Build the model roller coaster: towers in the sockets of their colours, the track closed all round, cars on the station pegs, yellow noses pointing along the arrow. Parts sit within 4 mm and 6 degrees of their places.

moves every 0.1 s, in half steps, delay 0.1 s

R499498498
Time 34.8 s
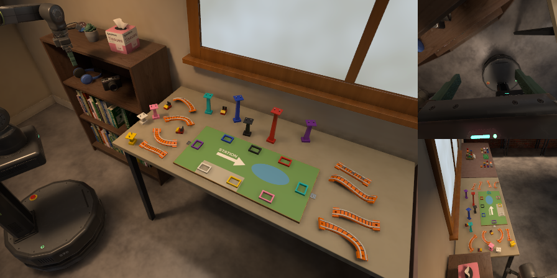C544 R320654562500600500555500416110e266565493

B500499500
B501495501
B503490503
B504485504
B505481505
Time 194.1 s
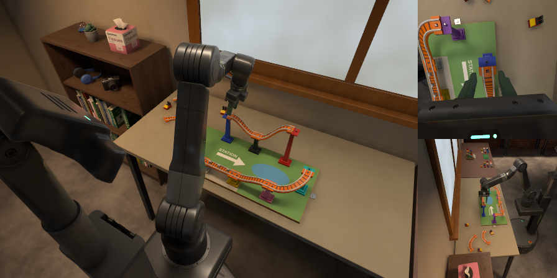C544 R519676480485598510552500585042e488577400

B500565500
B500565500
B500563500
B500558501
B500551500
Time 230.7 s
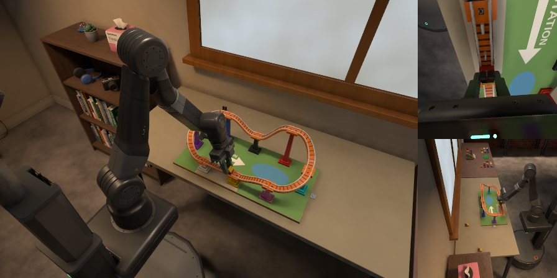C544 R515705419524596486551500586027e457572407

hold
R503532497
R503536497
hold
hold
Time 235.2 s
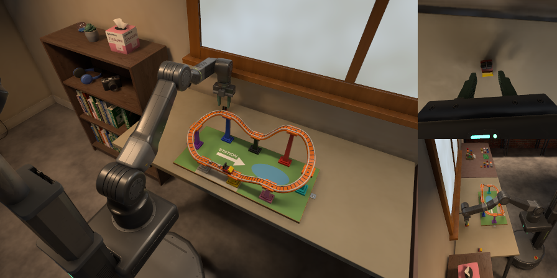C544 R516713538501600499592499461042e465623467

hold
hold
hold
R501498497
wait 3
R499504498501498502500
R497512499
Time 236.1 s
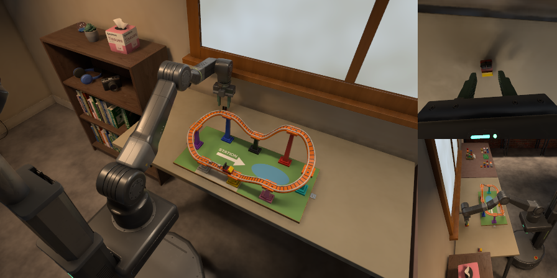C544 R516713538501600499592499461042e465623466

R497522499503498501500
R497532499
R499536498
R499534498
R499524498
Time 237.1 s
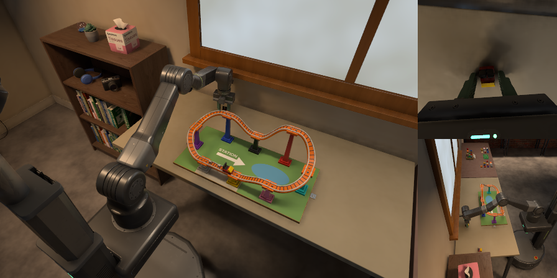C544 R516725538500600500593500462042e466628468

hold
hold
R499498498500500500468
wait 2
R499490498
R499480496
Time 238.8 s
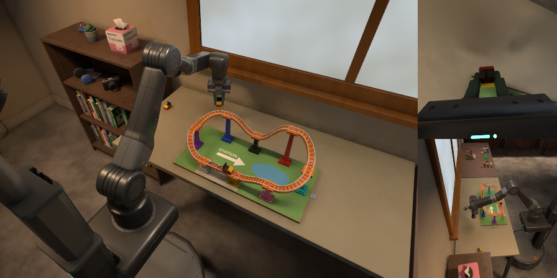C544 R508694517500600501600500492026e458596449

R481424424500466500500
R483432419500466500500
R487444411498466501500
R489460404498466501500
R489476398500466500500
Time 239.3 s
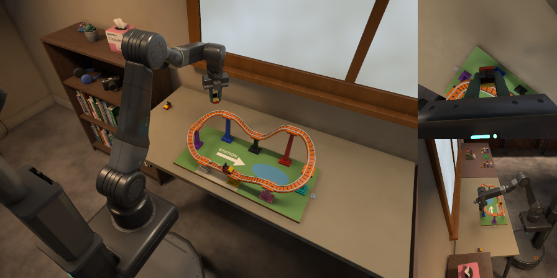C544 R504675496499600500597500524026e451579430

R490488395500466500500
R492502395500464500500
R492514395498464501500
R490524397497466499500
R489530400499466498500
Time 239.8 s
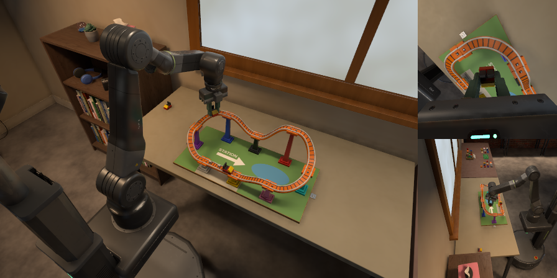C544 R501673471499600501586501552026e445569411

R488540402500466500500
R489548406500466500500
R490556412500466500500
R489562417500470500500
R491566429500478500500
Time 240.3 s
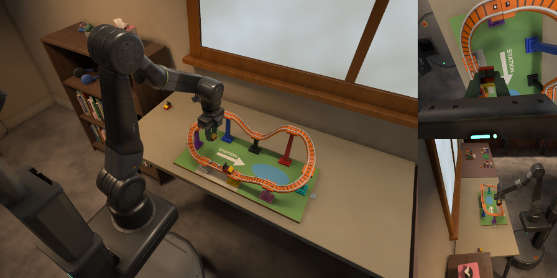C544 R498686443499600500562500578026e443566401

R494566443498484501500
R496552465
R497534486
R499516496
hold
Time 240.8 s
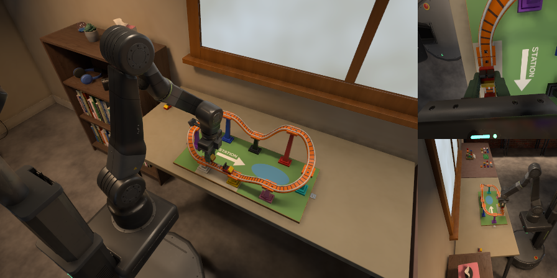C544 R497701430498600500552501586026e449568403

hold
R498498501
hold
hold
hold
R498500501
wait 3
R498504501
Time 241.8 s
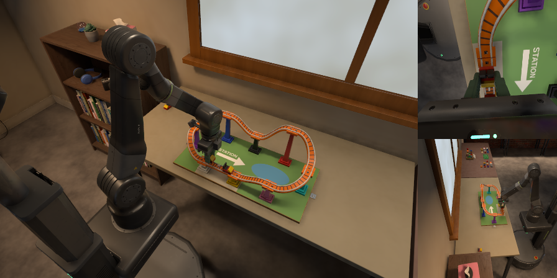C544 R497702430498600500552501585026e449568404

R498508501502500499500
R500514500
R499516498
R500514500
R498512501
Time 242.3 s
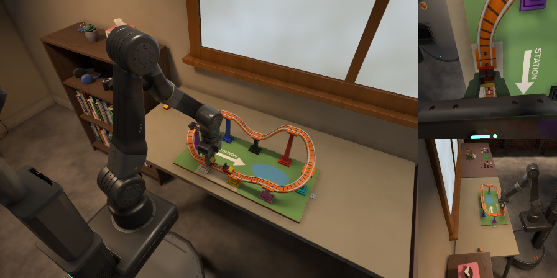C544 R497705430499600500552500585026e451569406

R497516499
R499522498
R498524501
R498532501
R497534499
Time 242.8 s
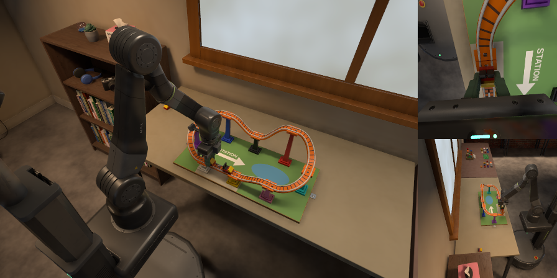C544 R497707430500600500552500585026e453570408

hold
hold
R498516501501500502500
R498502501500500500516
R498500501
hold
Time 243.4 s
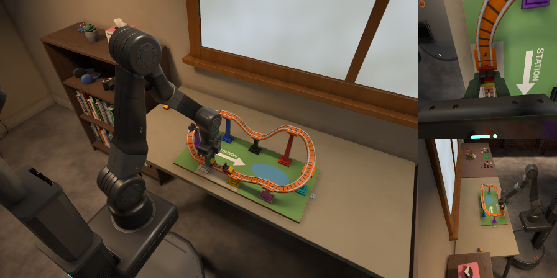C544 R497707430500600499552501585026e452570407

R499500498
hold
hold
R498496501
R498486501
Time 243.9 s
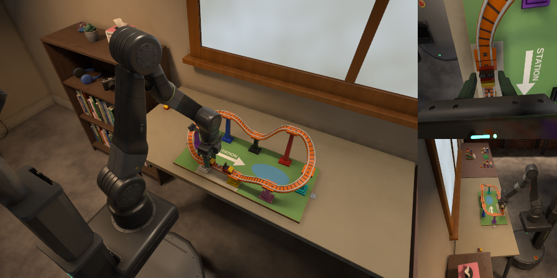C544 R497707430500600500552500585042e452570407

R498470501
R496448501
R495428508500502500500
R484422531500510500500
R470424553500518500500
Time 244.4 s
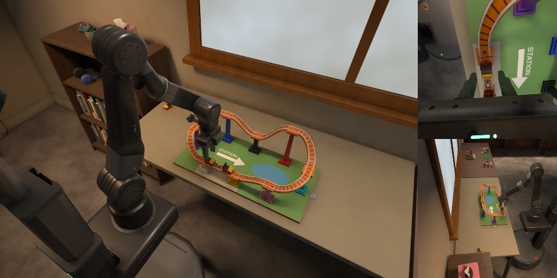C544 R496694432500600500553500585042e445567400

R463438573500526500500
R458452583500532500500
R455468588500536500500
R454482591503538501500
R453494594503538501500
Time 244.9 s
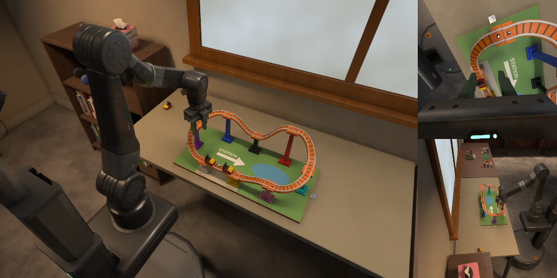C544 R485680453501600499575500566042e436565398

R453502594501536502500
R453508594501536502500
R453512594500538500500
R453514594502538499500
R455516593503536501500
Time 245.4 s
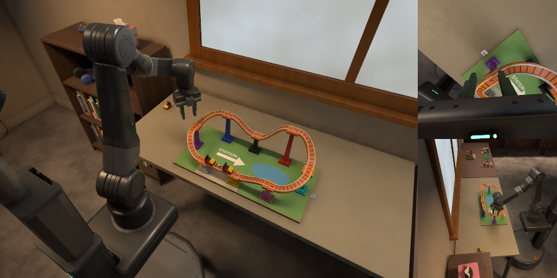C544 R473682479501600499593500537042e435568412

R455514593503536501500
R455512593500538500500
R452510592500538500500
R452510592503536501500
R454510591503536501500
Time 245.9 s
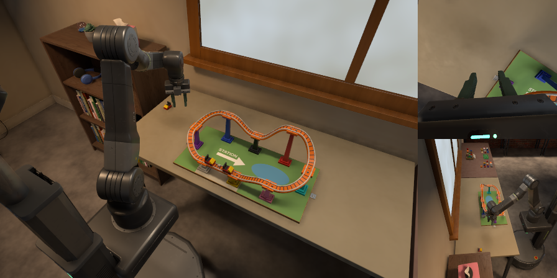C544 R460685505501600499600499503042e433576430

R454512591502538499500
R454518591500538500500
R454522589501536502500
R454532585503536501500
R455540580502536499500
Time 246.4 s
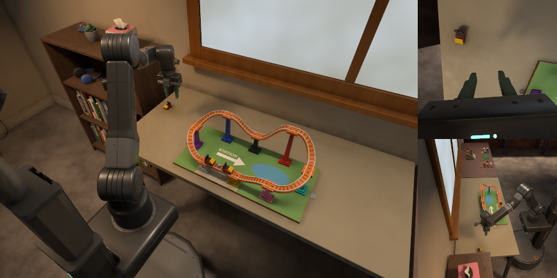C544 R448691530500600499595499468042e428589449

R458552577500536500500
R462562571501532502500
R466568559503524501500
R471566544502516499500
R484552525
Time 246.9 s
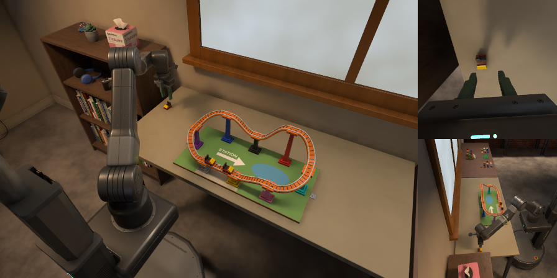C544 R438705549500600499583499444042e423607466

R495534508
R502514499503500501500
R501502497
hold
hold
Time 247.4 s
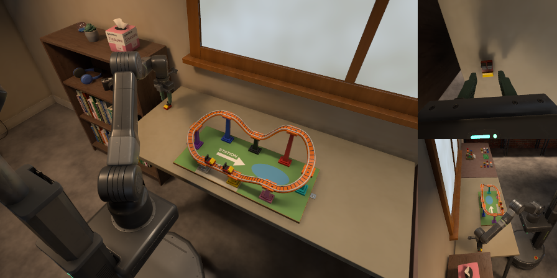C544 R436714552500600500581500441042e422614470

hold
hold
hold
R502496495
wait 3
R499504498
R499510498
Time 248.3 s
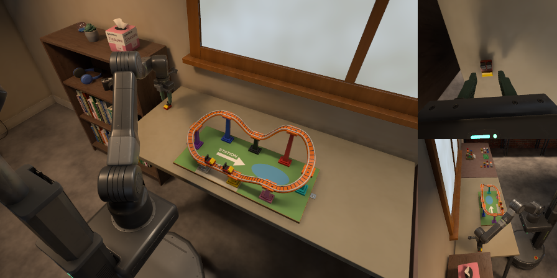C544 R436713552500600500581500441042e422613470

R497522499500498500500
R500530500
R499536498
R501534497
R501524497
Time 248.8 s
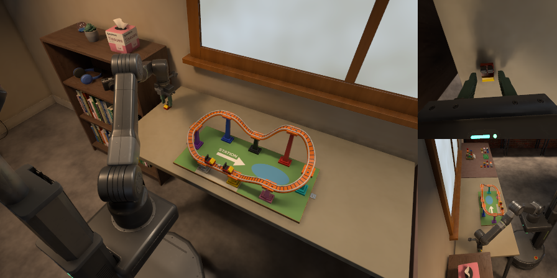C544 R435719552500600499582499442042e422617472

R501516497502500499460
R501508497500500500460
R499502498500500500460
hold
R499498498500500500473
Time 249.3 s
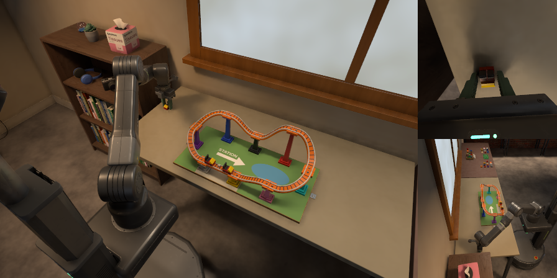C544 R435725552500600499582499442027e421619473

hold
R501498497
hold
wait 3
R501490497
R501482497
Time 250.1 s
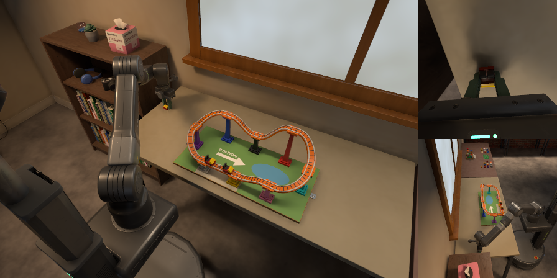C544 R435725552500600499582499442026e421619473

R505478490
R510478480
R522470460501496502500
R533460444501490502500
R542452427500480500500
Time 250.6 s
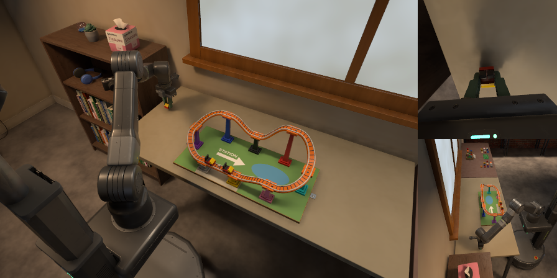C544 R438719548500600500582500443026e423613470

R545448420499474498500
R546446415500468500500
R547446417500466500500
R549446417498466501500
R549446417498464501500
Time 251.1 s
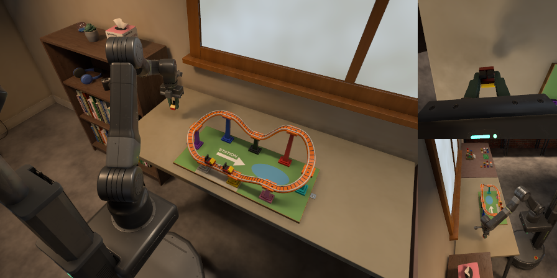C544 R451704525500600500595500468026e429593454

R546446415498464501500
R546446415500466500500
R546448415500466500500
R546450415500464500500
R545454413498464501500
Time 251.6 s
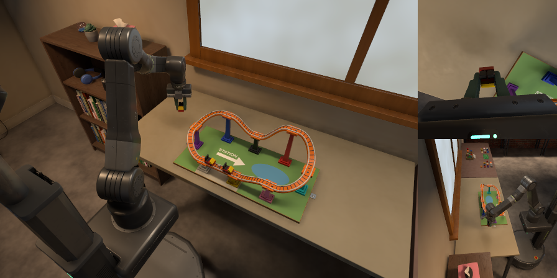C544 R463690502499600500600501501026e434579435

R546458411498466501500
R548464408499466498500
R547470406499464498500
R549476406500464500500
R551480405500466500500
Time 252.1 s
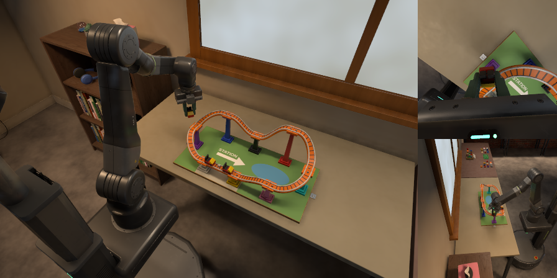C544 R475681481499600500595501531026e437570415

R551488405500466500500
R551496407499464498500
R551506407499464498500
R551514407500464500500
R552522409500464500500
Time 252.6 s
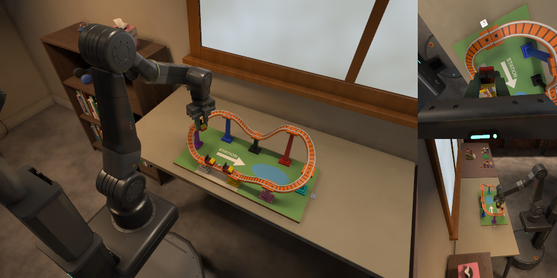C544 R490680453499600500578501563026e438566401

R551532411499466498500
R548542415499468498500
R545552420499470498500
R538562433499476498500
R529566451499486498500
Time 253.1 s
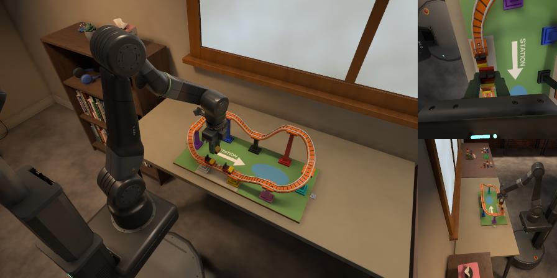C544 R503691430499600500556501583026e445566398

R516554473499494498500
R505538490
R499518498
R498504501500500500500
hold
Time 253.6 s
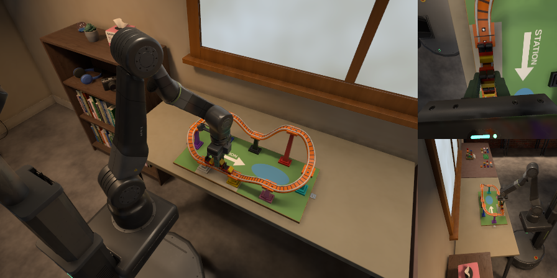C544 R506701424499600500552500586026e454569403

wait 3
R498500501
hold
R498500501
hold
hold
R497504499
R497508499502500499500
R498514501
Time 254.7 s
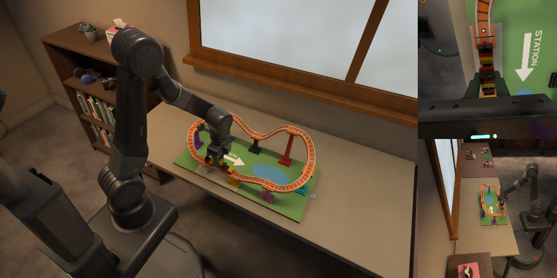C544 R506702425499600500552501586026e454570403

R498518501
R498516501
R499512498
R499516498
R499520498
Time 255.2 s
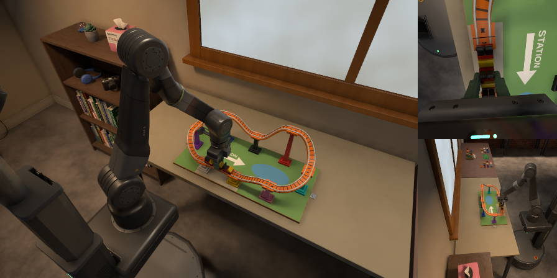C544 R506706425499600501552500586026e457571405

R498526501
R498534501
hold
hold
R498518501
R498504501500500500516
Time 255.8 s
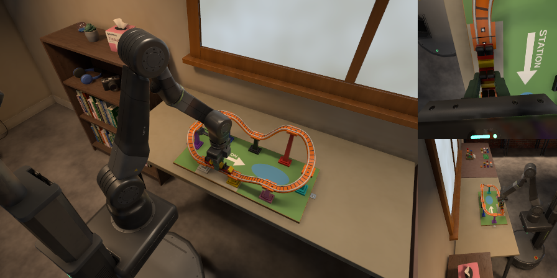C544 R506707425500600500552500586026e458571406

R498500501
hold
hold
hold
hold
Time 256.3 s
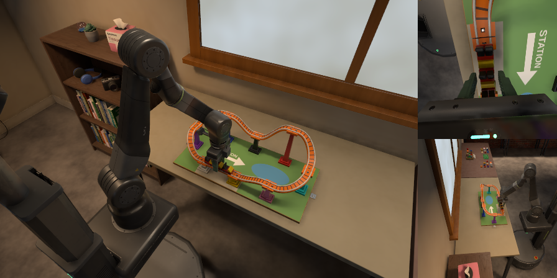C544 R506707425500600500552500586042e457571406

R499496498
R499484498
R497468499500500500527
R497440499
R498414501
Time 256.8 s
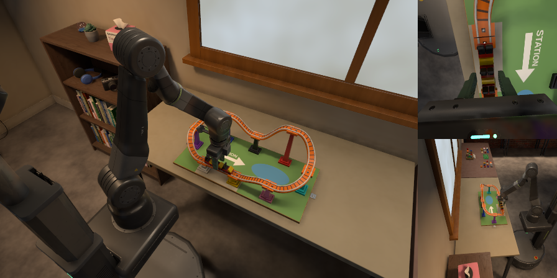C544 R506702425500600500552500586042e455570404

R497404499
R497408499
R498430501
R498458501
R500482500
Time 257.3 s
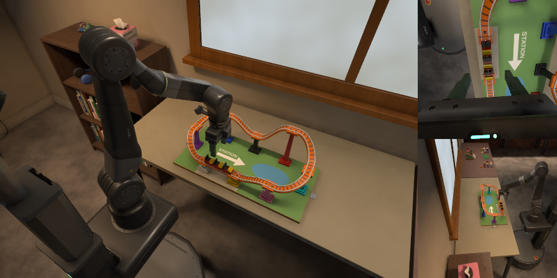C544 R506680425500600500552499586069e441564392

hold
hold
hold
hold
hold
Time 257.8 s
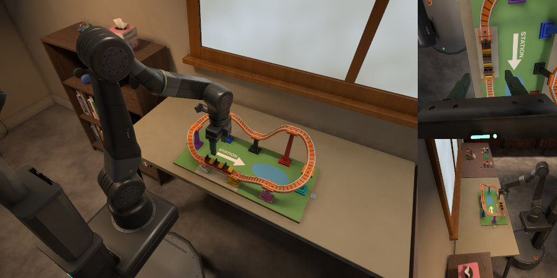C544 R506679425500600500552500586069e440564391

hold
hold
hold
hold
hold
